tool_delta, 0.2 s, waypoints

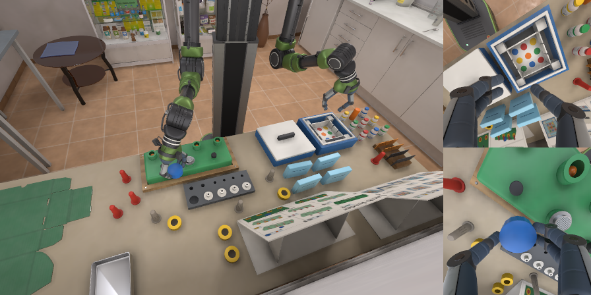R -157 693 442, 0 100 -1, 52 1 85, 50, tips 0 -33 145, 12 33 146, -12 34 147. L 531 597 734, 0 100 0, 96 0 -28, 44, tips 0 31 145, 12 -30 147, -12 -30 147. Base. Camera 814, 3 78 63, 100 -4 0

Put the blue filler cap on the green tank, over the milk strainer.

R500553465499500484485t500515497i500487498m500486498 L500500500500500500501t500500500i500500500m500500500 B500500500
